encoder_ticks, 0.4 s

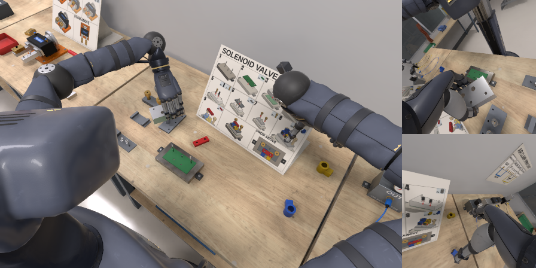R joints 113 42 -108 106 -106 102 -61, 543 -255 251, 0 0 -100, 50 -87 0, 96, tips 15 -12 123, 21 106 124, 4 106 125, -13 107 122, -28 104 102. L joints 87 35 -91 63 124 -96 -105, 551 207 146, 0 0 -100, 69 73 1, 49, tips 14 -15 124, 21 -79 125, 4 -80 125, -13 -80 122, -28 -88 110. Torso joints 759. Base. Camera 62 -182 799, 54 28 -79, 43 -90 -3
3339,2527,819,3258,842,3212,1354,96,15,-12,123,21,106,124,4,106,125,-13,107,122,-28,104,102,3037,2451,1010,2770,3464,957,858,49,14,-15,124,21,-79,125,4,-80,125,-13,-80,122,-28,-88,110,759,0,0,2048

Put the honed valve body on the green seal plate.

3341,2528,820,3259,843,3214,1354,96,15,-12,123,21,106,124,4,106,125,-13,107,122,-28,104,102,3032,2418,997,2835,3440,912,768,35,16,-44,118,21,-64,123,4,-70,123,-12,-75,121,-28,-89,110,757,0,0,2048
